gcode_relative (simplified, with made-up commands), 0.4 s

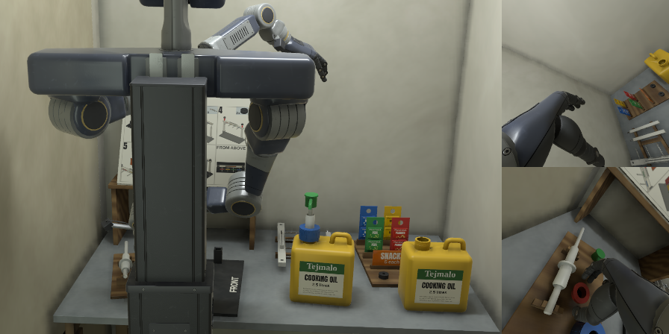R 463 136 38, 0 0 -100, 100 1 0, 54, tips 15 12 124, 24 81 125, 6 81 125, -10 40 66, -22 39 60. L 560 -318 582, 36 -10 -93, -14 98 -16, 96, tips 15 12 123, 21 -106 124, 4 -106 125, -13 -107 122, -28 -104 102. Base. Camera -1290 -114 859, 96 -3 -28, -2 -100 2

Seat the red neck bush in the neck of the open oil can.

T1 G91 G1 X-0.1 Y0.0 Z-4.8 A0.0 B0.0 C0.0 S43.7
T1 M100 (thumb) -0.1 6.0 0.4
T1 M100 (index) -0.7 -5.6 0.0
T1 M100 (middle) 0.0 -5.1 0.0
